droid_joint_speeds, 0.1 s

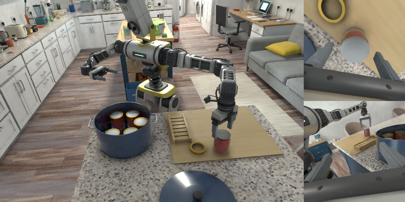R joints 22 66 -31 126 -28 53 -81, 297 -91 1130, -15 99 0, 99 15 1, 104. L joints 104 95 -96 73 -94 97 52, 303 645 1041, 0 0 -100, -96 28 0, 90. Torso joints 464. Base. Camera 1036 888 1664, -64 -56 -53, -63 78 -7

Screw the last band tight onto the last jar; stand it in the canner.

[0.00, 0.00, 0.00, -0.01, 0.00, 0.00, 0.00, 0.05, -0.06, -0.11, 0.05, 0.09, 0.06, 0.09, 1.07, 0.17, 0.000, 0.000, 0.000, 0.00]
